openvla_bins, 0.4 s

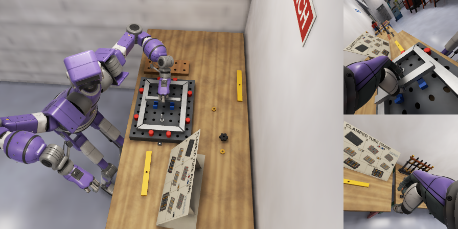R -341 293 1269, 2 57 82, 88 38 -29, 40, tips 15 19 124, 24 75 126, 7 75 126, -10 41 66. L -53 -94 1782, 3 57 82, 10 -82 57, 15, tips 15 -32 124, 23 -62 125, 5 -62 125, -10 -43 56. Base. Camera 1529, -2 -57 -82

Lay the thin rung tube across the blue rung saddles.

128 128 128 128 128 128 107 128 128 128 128 128 128 128 128 128 128 128 128 128 128 128 128 128 128 1 128 128 128 128 128 128 128 128 128 128 128 128 129 128 128
